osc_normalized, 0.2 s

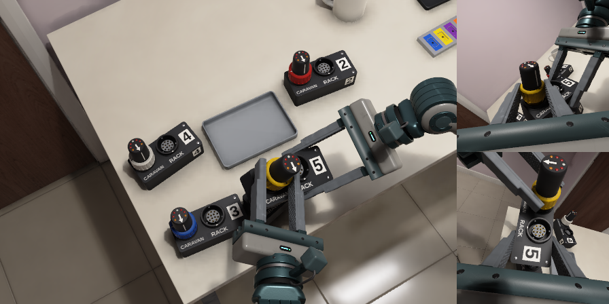R 428 -388 180, 69 48 -55, 68 -69 25, 70. L 457 -346 259, 32 -92 -23, -89 -20 -41, 49. Camera 361 -11 1095, 20 -37 -91, -93 -36 -6

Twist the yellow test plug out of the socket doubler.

[-0.004, -0.001, 0.001, 0.000, 0.000, 0.000, 0.07, -0.016, -0.002, 0.038, 0.000, 0.000, 0.000, 0.39]
